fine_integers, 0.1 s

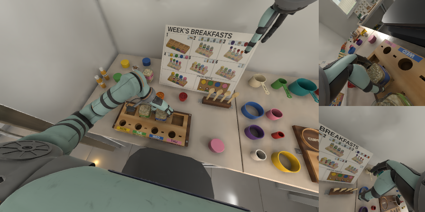R 488 -169 1145, 0 0 -100, 81 -58 0, 63, tips 12 1 105, 18 77 106, 3 77 105. L 349 71 868, -1 0 -100, 1 100 0, 56, tips 13 -5 105, 18 -74 105, 4 -74 105. Base. Head 13 52. Camera 143 17 1324, 47 14 -87, 22 -97 -3
48798,-16924,114482,-27908,-14344,57,6297,1225,130,10475,1812,7669,10572,291,7704,10537,34873,7073,86832,-86,-31364,66,5639,1312,-469,10454,1823,-7352,10539,364,-7385,10532,0,0,0,2271,9115

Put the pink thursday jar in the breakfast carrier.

48788,-16938,114495,-27914,-14347,56,6286,1227,79,10475,1814,7671,10570,296,7736,10536,34853,7057,86858,-86,-31366,70,6661,1312,-69,10454,1840,-7931,10536,364,-7885,10532,0,0,0,2271,9115
